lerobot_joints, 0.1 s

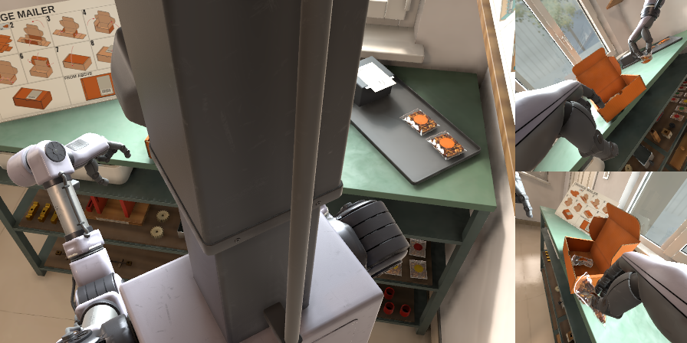R joints 18 11 124 22 -96 14, 527 -258 915, 11 23 -97, 99 3 12, 5, tips 15 34 124, 21 53 126, 5 54 125, -11 48 121, -29 50 110. L joints 40 -7 89 45 -93 -41, 625 55 923, 10 -36 -93, -43 82 -37, 45, tips 15 -5 125, 24 -87 126, 5 -43 74, -11 -40 66, -27 -37 60. Torso joints 357. Base. Camera -282 128 1866, 58 -30 -76, -47 -88 -2
{"right_j1.pos": 18.3, "right_j2.pos": 11.1, "right_j3.pos": 124.0, "right_j4.pos": 22.0, "right_j5.pos": -96.1, "right_j6.pos": 14.3, "right_grip.pos": 5, "right_thumb_x.pos": 14.7, "right_thumb_y.pos": 33.9, "right_thumb_z.pos": 124.0, "right_index_x.pos": 20.9, "right_index_y.pos": 53.2, "right_index_z.pos": 125.5, "right_middle_x.pos": 5.0, "right_middle_y.pos": 54.0, "right_middle_z.pos": 125.1, "right_ring_x.pos": -10.8, "right_ring_y.pos": 47.8, "right_ring_z.pos": 121.3, "right_little_x.pos": -28.6, "right_little_y.pos": 49.5, "right_little_z.pos": 109.6, "left_j1.pos": 39.7, "left_j2.pos": -6.5, "left_j3.pos": 88.5, "left_j4.pos": 45.1, "left_j5.pos": -93.0, "left_j6.pos": -41.1, "left_grip.pos": 47, "left_thumb_x.pos": 15.3, "left_thumb_y.pos": -5.3, "left_thumb_z.pos": 124.7, "left_index_x.pos": 24.2, "left_index_y.pos": -87.3, "left_index_z.pos": 125.8, "left_middle_x.pos": 5.0, "left_middle_y.pos": -43.2, "left_middle_z.pos": 73.8, "left_ring_x.pos": -11.3, "left_ring_y.pos": -40.3, "left_ring_z.pos": 66.2, "left_little_x.pos": -27.0, "left_little_y.pos": -37.4, "left_little_z.pos": 59.6, "t1.pos": 357.2, "forward.pos": 0.0, "left.pos": 0.0, "turn_left.pos": 0.0}

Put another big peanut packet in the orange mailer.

{"right_j1.pos": 20.6, "right_j2.pos": 7.3, "right_j3.pos": 120.9, "right_j4.pos": 23.8, "right_j5.pos": -95.0, "right_j6.pos": 4.4, "right_grip.pos": 3, "right_thumb_x.pos": 14.9, "right_thumb_y.pos": 34.7, "right_thumb_z.pos": 123.8, "right_index_x.pos": 21.1, "right_index_y.pos": 51.7, "right_index_z.pos": 124.3, "right_middle_x.pos": 5.0, "right_middle_y.pos": 54.3, "right_middle_z.pos": 124.3, "right_ring_x.pos": -11.0, "right_ring_y.pos": 47.7, "right_ring_z.pos": 121.3, "right_little_x.pos": -28.8, "right_little_y.pos": 49.8, "right_little_z.pos": 109.6, "left_j1.pos": 39.6, "left_j2.pos": -6.6, "left_j3.pos": 88.6, "left_j4.pos": 45.0, "left_j5.pos": -92.9, "left_j6.pos": -41.2, "left_grip.pos": 47, "left_thumb_x.pos": 15.3, "left_thumb_y.pos": -5.0, "left_thumb_z.pos": 124.7, "left_index_x.pos": 24.5, "left_index_y.pos": -86.8, "left_index_z.pos": 125.9, "left_middle_x.pos": 5.0, "left_middle_y.pos": -43.2, "left_middle_z.pos": 73.0, "left_ring_x.pos": -11.4, "left_ring_y.pos": -39.6, "left_ring_z.pos": 66.0, "left_little_x.pos": -27.1, "left_little_y.pos": -37.3, "left_little_z.pos": 59.2, "t1.pos": 357.2, "forward.pos": 0.0, "left.pos": 0.1, "turn_left.pos": 0.0}
